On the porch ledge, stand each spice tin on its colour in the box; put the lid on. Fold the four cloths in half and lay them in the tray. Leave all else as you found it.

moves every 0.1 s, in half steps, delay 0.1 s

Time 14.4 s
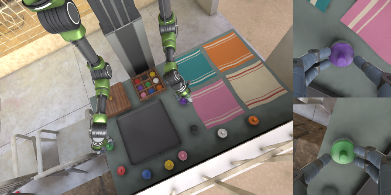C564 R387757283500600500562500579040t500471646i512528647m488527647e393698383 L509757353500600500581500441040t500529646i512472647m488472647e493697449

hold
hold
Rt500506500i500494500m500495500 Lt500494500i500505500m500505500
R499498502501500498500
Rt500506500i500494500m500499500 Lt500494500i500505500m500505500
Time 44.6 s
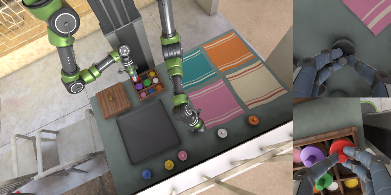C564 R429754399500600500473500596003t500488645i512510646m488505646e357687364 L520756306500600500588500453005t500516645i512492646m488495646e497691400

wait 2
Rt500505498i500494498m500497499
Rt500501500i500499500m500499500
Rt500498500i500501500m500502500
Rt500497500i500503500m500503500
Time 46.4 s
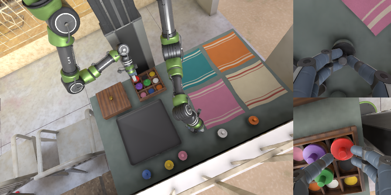C564 R429750399500600500473500596030t500476645i512523646m488523647e357687364 L520756306500600500588500453005t500516645i512492646m488495646e497691400

R505444489500504500500
R513446477500508500500
R523458457500516500500
R534472437500524500500
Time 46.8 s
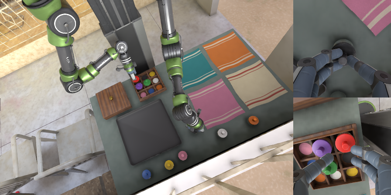C564 R430742397500600500475500597030t500476645i512523646m488523647e355686365 L520756306500600500588500453005t500516645i512492646m488495646e497691400

R542486415500532500500
R549496400498536499500
R550500388498538499500
R551502384498540499500
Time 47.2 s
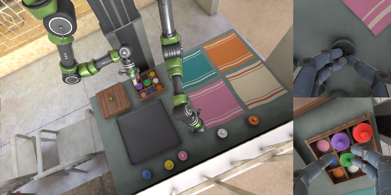C564 R437740384500600501491499600030t500476645i512523646m488523647e351688380 L520756306500600500588500453005t500516645i512492646m488495646e497691400

R551502379498536499500
R547502378498528499500
R543502377498518499500
R539504378498512499500
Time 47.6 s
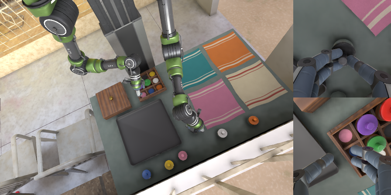C564 R444740365500600501510499600030t500476645i512523646m488523647e360692396 L520756306500600500588500453005t500516645i512492646m488495646e497691400

R535504377498510499500
R533502376498510499500
R529502375498510499500
R527502375498510499500
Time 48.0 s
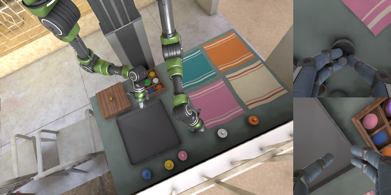C564 R450741345501600501516499599030t500476645i512523646m488523647e374696400 L520756306500600500588500453005t500516645i512492646m488495646e497691400

R523502373
R521502373
R517500374 L499494502
R513500372 L499484502
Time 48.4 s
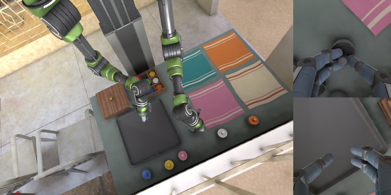C564 R454741325501600501519499598030t500476645i512523646m488523647e388698395 L520756306500600500588500453005t500516645i512492646m488495646e497691400

R509500373 L499472502
R505502372 L499458502
R501500373 L499446502
R499500372 L497434503t500492497i500508497
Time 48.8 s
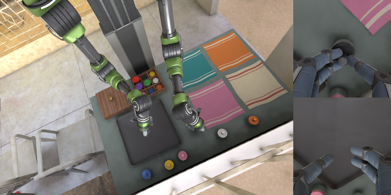C564 R455742305501600501519499598030t500476645i512523646m488523647e399698385 L520752306500600499588500453005t500516645i512492646m488495646e497691401

R494500373498498501500 L489428509t500490496i500509496
R492500374 L478430518502502501500t500489496i500510496m500507497
R488500373498496499500 L459444534502506501500m500508496
R483500374498496499500 L438462553502510499500
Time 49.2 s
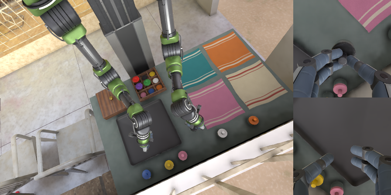C564 R455742284500600501518499598030t500476645i512523646m488523647e407695373 L519741307500600500588500453005t500515645i512492646m488495646e496692402

R479500375498496499500 L420478566500512500500
R477500374498496499500 L408490577500514500500
R476500378498494499500 L403494581500514500500
R477500380 L401498585500516500500
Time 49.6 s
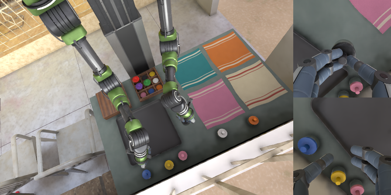C564 R452743264500600501516499599030t500476645i512523646m488523647e412690358 L506738317500600500585500447004t500515645i512492646m488495646e493695411

R479506396498496499500 L405498586500516500500
R482516413498496499500 L407500589502518501500
R487530438 L410498592502518501500
R491540462 L411498594502520501500
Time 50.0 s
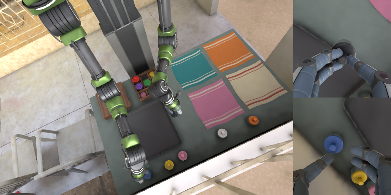C564 R449744247500600501514499599030t500476645i512523646m488523647e415682344 L491738330501600500580499439004t500515645i512492646m488495646e491697424

R496548480 L415498596499520502500
R498548493 L416500598499522502500
R501544498 L420500601501522502500
R499536502 L421500602502524501500
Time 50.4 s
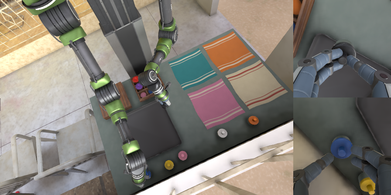C564 R448752243501600501513499599030t500476645i512523646m488523647e416678338 L478738345500600499572499431004t500515645i512492646m488495646e493698436

R499526502 L425498605502526501500
L427498605500530500500
L430498608499532502500
L431500611501532502500
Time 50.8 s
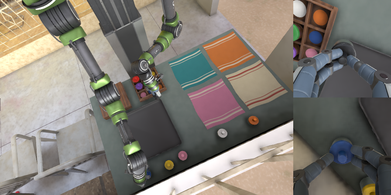C564 R448756243501600501513499599030t500476645i512523646m488523647e416677337 L466738361501600499561499421004t500515645i512492646m488495646e499698446

L435500612501532502500
L437500613502534501500
L441500614502538501500
L442500616502542501500
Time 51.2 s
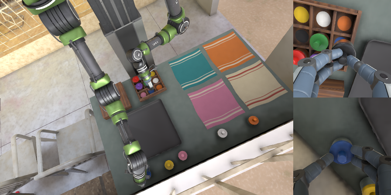C564 R448756243501600501513499599030t500476645i512523646m488523647e416677337 L455738379500600499546499411004t500515645i512492646m488495646e509696452

L447500616502542501500t500489496i500511495m500507497
L450500610502542501500
L456504598502538501500
L466514580502532501500
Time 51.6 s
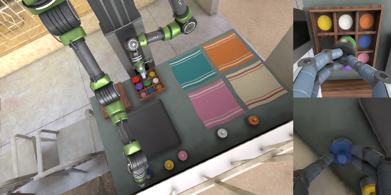C564 R448756243501600500513499599030t500476645i512523646m488523647e416677337 L446738398501600499523499403004t500515645i512492646m488495646e521693448

L473524557501524502500
L483534537
L490538520
L497536510
